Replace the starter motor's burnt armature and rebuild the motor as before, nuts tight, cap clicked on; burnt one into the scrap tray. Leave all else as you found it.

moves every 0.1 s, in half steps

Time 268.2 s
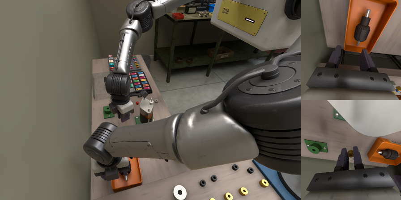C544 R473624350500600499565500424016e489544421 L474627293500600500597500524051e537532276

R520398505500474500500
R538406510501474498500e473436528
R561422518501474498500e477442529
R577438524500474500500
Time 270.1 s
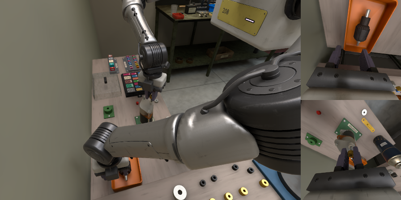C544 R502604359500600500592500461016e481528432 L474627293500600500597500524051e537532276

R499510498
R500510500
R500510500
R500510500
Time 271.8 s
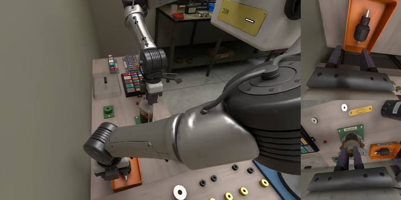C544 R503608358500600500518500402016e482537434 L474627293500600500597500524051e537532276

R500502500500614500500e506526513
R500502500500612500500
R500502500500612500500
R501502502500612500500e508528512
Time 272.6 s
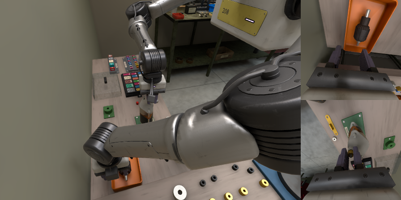C544 R503608358500600500400500496016e487550438 L474627293500600500597500524051e537532276

R500502500500610500500
R500502500500612500500
R500502500500612500500
R500504500500612500500e516532506
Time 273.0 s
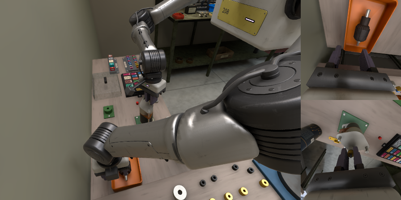C544 R503608358500600500424500565016e490557439 L474627293500600500597500524051e537532276

R500504500500612500500
R500504500500612500500
R500504500500612500500
R498504501500610500500
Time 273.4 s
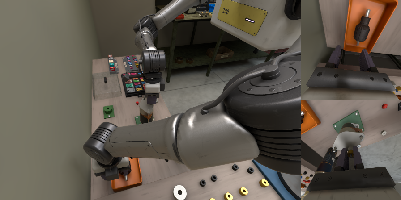C544 R503608358500600500509500600016e495565440 L474627293500600500597500524051e537532276

R498504501500612500500e527538501
R500504500500604500510
R501504502500564500507
R501504502500522500500
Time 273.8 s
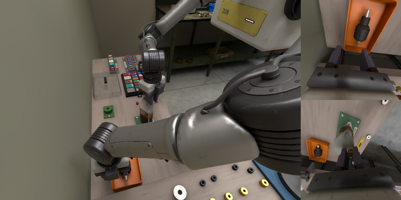C544 R503608358500600500571500570018e500572440 L474627293500600500597500524051e537532275

hold
R498498499500492500500
R498498499500454500500
R500500500500414500500e473466501
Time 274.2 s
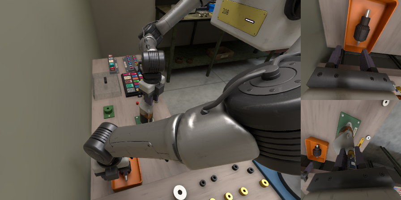C544 R502609358500600500561500579023e499571440 L474627293500600500597500524051e537532275

R500500500500396500500
R500498500500392500500
R502500499500392500500
R500500500500392500500e474460497
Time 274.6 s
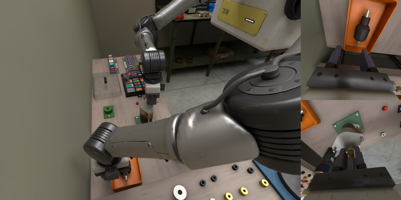C544 R503609359500600500485500599023e494563440 L474627293500600500597500524051e537532276

R500500500499392498500
R500498500499392498500
R500500500500392500500
R500500500500394500500e481462493
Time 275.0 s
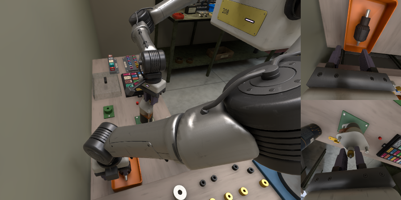C544 R503609359500600500417500556023e489555439 L474627293500600500597500524051e537532275

R500500500500394500500
R500498500500392500500
R500500500500392500500
R499500498500392500500
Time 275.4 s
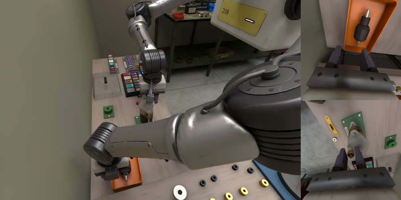C544 R503609359500600500402500478023e486548437 L474627293500600500597500524051e537532275

R500500500500392500500
R500500500500392500500e489466491
R500500500500392500500
R500498500500392500500
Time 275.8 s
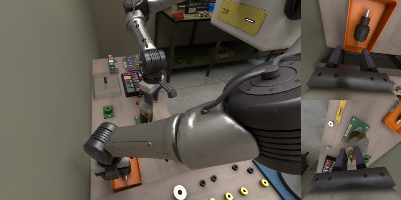C544 R502609359500600500450500413023e484541435 L474627293500600500597500524051e537532276

R500500500500392500500
R500500500500394500500
R500500500500394500500e495472489
R500500500500392500500
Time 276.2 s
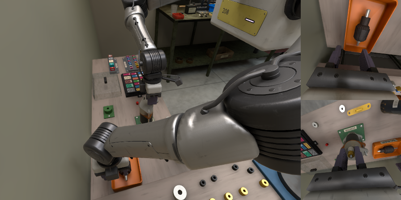C544 R503609359500600500529500404023e482536433 L474627293500600500597500524051e537532276

R500500500500392500500
R500500500500400500477
R500500500500438500500
hold
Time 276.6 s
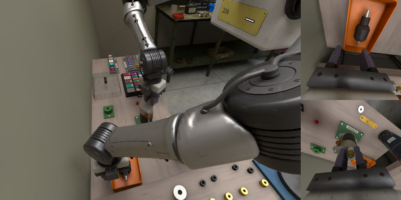C544 R502609359500600500583500444023e482532431 L474627293500600500597500524051e537532276

R500500500499498498500
hold
R500500500500500500500
hold
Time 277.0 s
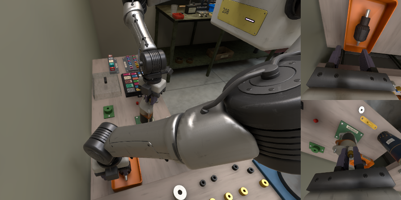C544 R503609358500600500583500445016e482532431 L474627293500600500597500524051e537532276

hold
R500500500500546500500
R500500500500592500500e502514506
R500500500500606500500
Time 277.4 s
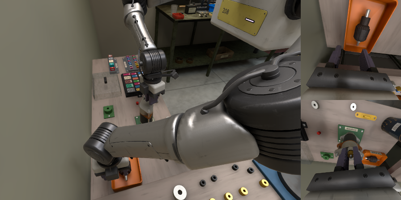C544 R503609358500600500551500414016e482533432 L474627293500600500597500524051e537532276

R500500500500608500500
R500500500500608500500
R500500500500608500500
R500500500500606500500e505520509
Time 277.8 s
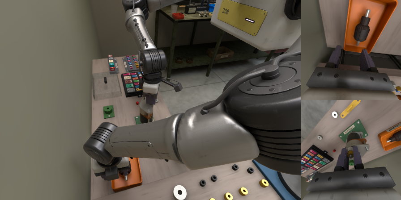C544 R503609358500600500472500404016e483539435 L474627293500600500597500524051e537532276

R500500500500606500500
R500500500500608500500
R500500500500608500500
R500500500500608500500
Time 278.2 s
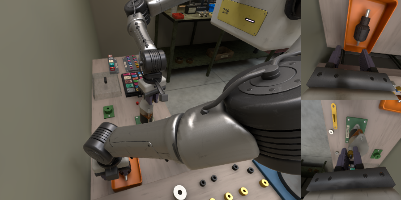C544 R503609358500600500411500455016e485545436 L474627293500600500597500524051e537532276

R500500500500608500500e510528507
R500500500500608500500
R500500500500606500500
R500500500500608500500e512528507
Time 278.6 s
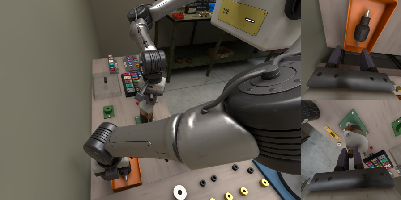C544 R503609358500600500403500525016e488552438 L474627293500600500597500524051e537532276

R500500500500608500500
R500500500499608498500
R500500500500608500500
R500500500500608500500
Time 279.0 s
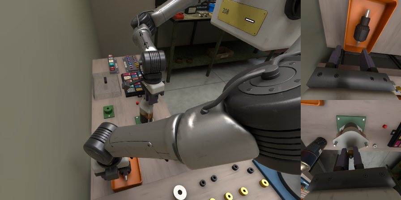C544 R503609358500600500452500588016e491559439 L474627293500600500597500524051e537532276

R500500500500608500500e520532505
R500500500500608500500
R500500500500606500500
R500500500500606500500e525536501
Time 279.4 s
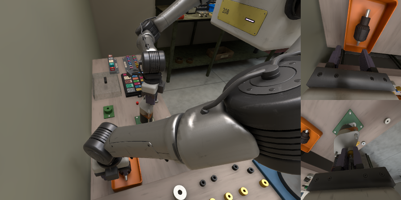C544 R503609358500600500531500595016e497567440 L474627293500600500597500524051e537532276

R500500500500600500510
R500500500500562500507
R500500500498522501500
hold
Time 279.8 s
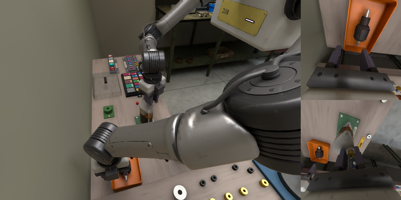C544 R503609358500600500572500569023e500572440 L474627293500600500597500524051e537532275

hold
hold
R500500500500492500500
R500500500500454500500
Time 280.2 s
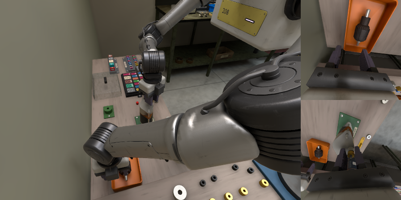C544 R503609358500600500567500574023e500572440 L474627293500600500597500524051e537532275

R500500500500414500500e473464501
R498500501500396500500
R498500501500392500500
R502500499500392500500
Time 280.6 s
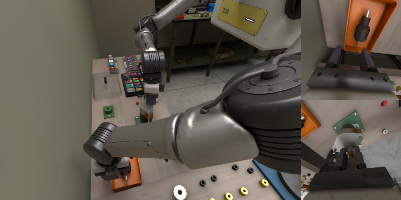C544 R502609359500600500495500600023e495564440 L474627293500600500597500524051e537532276

R502500499500394500500
R500500500500392500500e476460494
R498500501500392500500
R498498501500392500500
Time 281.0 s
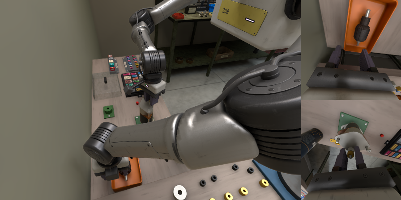C544 R503609359500600500431500572023e490556439 L474627293500600500597500524051e537532276

R500498500500392500500
R500500500500392500500
R500500500500392500500e485464490
R500500500500394500500
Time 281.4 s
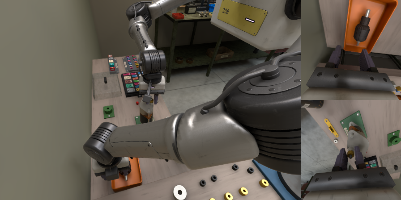C544 R502609359500600500401500488023e486549438 L474627293500600500597500524051e537532276

R499498498500392500500
R502500499500392500500
R502500499500392500500
R500500500500394500500e490468488
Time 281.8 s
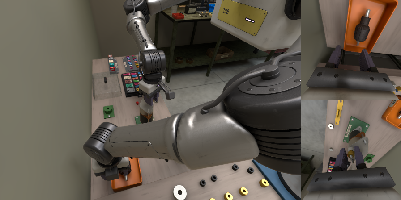C544 R503609359501600500441500419023e484543436 L474627293500600500597500524051e537532276

R500500500500392500500
R500498500500392500500
R500498500498392501500
R500500500498392501500
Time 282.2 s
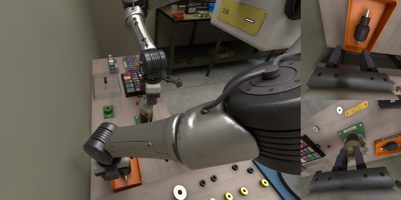C544 R503609359500600500519500402023e483537434 L474627293500600500597500524051e537532276

R500500500500392500500e495472489
R500500500500392500500
R500500500500400500477
R500500500500438500500
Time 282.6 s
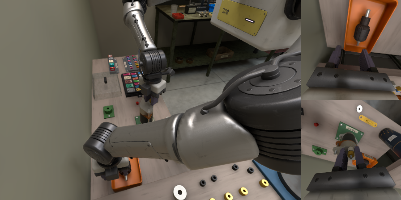C544 R503609359500600500581500442023e482532431 L474627293500600500597500524051e537532276

hold
R500500500500498500500
hold
hold
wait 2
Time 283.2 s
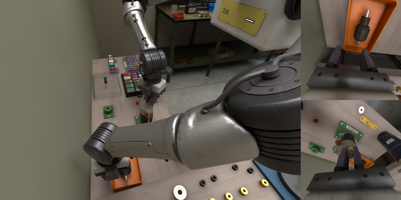C544 R503609358500600500583500444016e482531431 L474627293500600500597500524051e537532276

R500500500500546500500
R500500500500590500500
R500500500500606500500e503518510
R500500500500608500500
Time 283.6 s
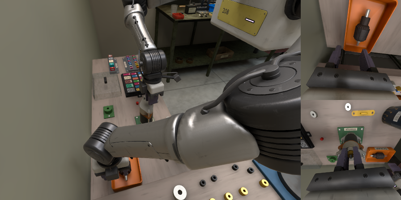C544 R503609358500600500543500410016e482535433 L474627293500600500597500524051e537532276

R500500500500608500500
R500500500500608500500
R500500500500608500500e506524507
R500500500500606500500
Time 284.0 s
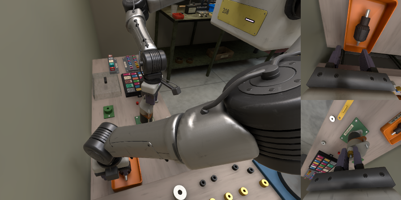C544 R503609358500600500453500411016e483540435 L474627293500600500597500524051e537532276

R500500500499608498500
R500500500499608498500
R500500500500608500500e508524508
R500500500500608500500
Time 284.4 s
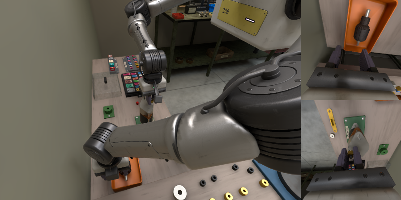C544 R503609359500600500407500464016e485546437 L474627293500600500597500524051e537532276

R500500500499608498500
R500500500499608498500
R500500500500606500500e512528507
R500500500500608500500
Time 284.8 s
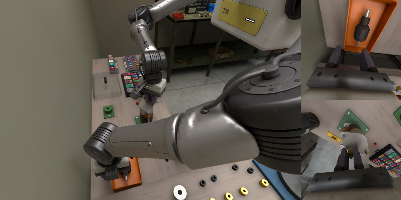C544 R503609358500600500415500553016e488553438 L474627293500600500597500524051e537532276

R500500500499608498500
R500500500500608500500
R500502500500606500500e518532505
R500500500498608501500
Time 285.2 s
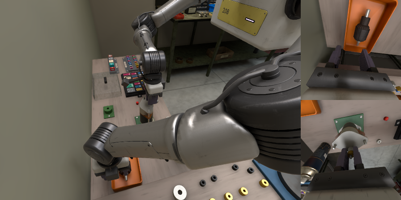C544 R503609358500600500481500598016e492561439 L474627293500600500597500524051e537532276

R498500501500608500500
R500502500500606500500e523536502
R500502500498608501500
R500502500500600500510
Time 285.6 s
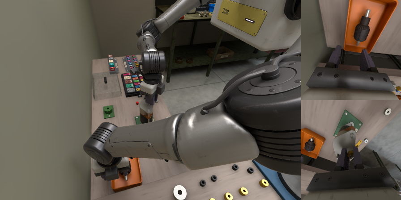C544 R503609358500600500558500581016e498569440 L474627293500600500597500524051e537532275

R500502500500562500507
hold
hold
hold
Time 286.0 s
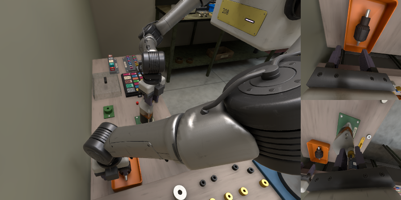C544 R503609358500600500572500569023e500572440 L474627293500600500597500524051e537532275

hold
R500500500500492500500
R500498500500456500500e482478503
R500498500500414500500
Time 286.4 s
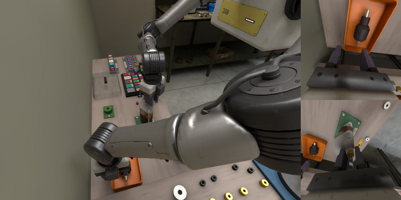C544 R503609359500600500554500584023e499570440 L474627293500600500597500524051e537532275

R498498501498396501500
R500500500500392500500
R500500500500392500500e474460497
R499500498500392500500
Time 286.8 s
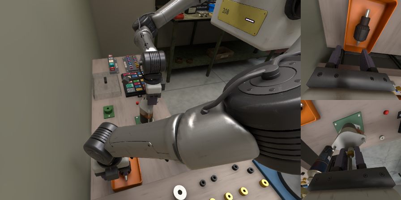C544 R503609359500600500475500597023e493562440 L474627293500600500597500524051e537532276

R500500500500392500500
R500500500500392500500
R500500500500394500500e479462493
R500500500500392500500
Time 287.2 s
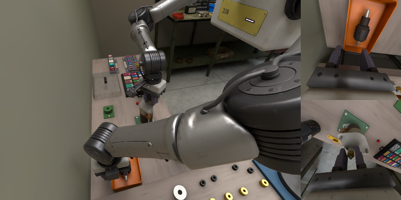C544 R502610358500600500412500548023e489554439 L474627293500600500597500524051e537532276

R500498500502392499500
R500498500502392499500
R500500500500392500500
R500500500500392500500e488466493
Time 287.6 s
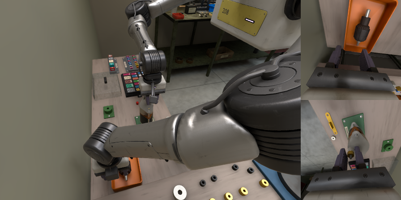C544 R503609359500600500405500468023e486548437 L474627293500600500597500524051e537532276

R500500500500392500500
R499500498500394500500
R502500499500394500500
R500498500500392500500
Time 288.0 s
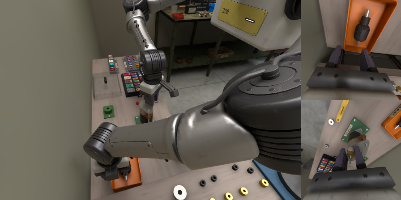C544 R503609358500600500459500409023e484541435 L474627293500600500597500524051e537532276

R500500500500392500500e493470490
R500500500500392500500
R500500500500392500500
R500500500500394500500
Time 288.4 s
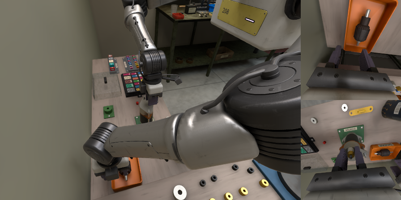C544 R503609359500600500539500408023e482535433 L474627293500600500597500524051e537532276

R500500500500394500500
R500500500500400500477e496472487
R500500500500438500500
R500498500500478500500
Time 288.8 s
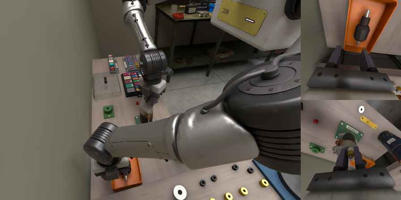C544 R503609358500600500583500444017e482530430 L474627293500600500597500524051e537532276

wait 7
R500498500
hold
hold
R500496500500546500500
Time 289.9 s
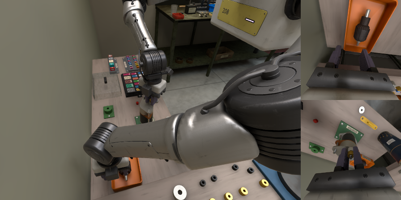C544 R503609359500600500583500444016e482530430 L474627293500600500597500524051e537532276

R500496500500592500500
R500496500500606500500
R498498501500606500500
R500498500500608500500
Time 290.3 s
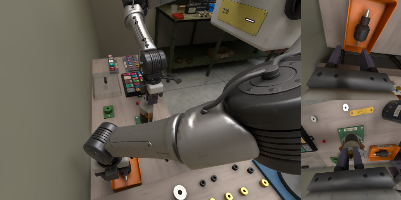C544 R503609359500600500523500403016e482536433 L474627293500600500597500524051e537532276

R500498500500608500500
R500498500500606500500e505520509
R500498500500608500500
R500498500500608500500
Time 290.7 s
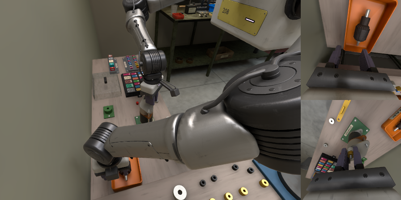C544 R503609359500600500444500417016e484541435 L474627293500600500597500524051e537532276

R500498500500608500500
R500498500500608500500e507522509
R500498500500608500500
R498496499500606500500
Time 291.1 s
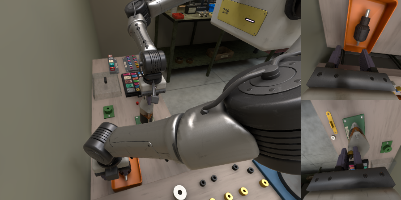C544 R503609358500600500401500484016e486547437 L474627293500600500597500524051e537532276

R500498500500608500500
R500498500500608500500
R500498500500608500500e512528507
R498498501500608500500
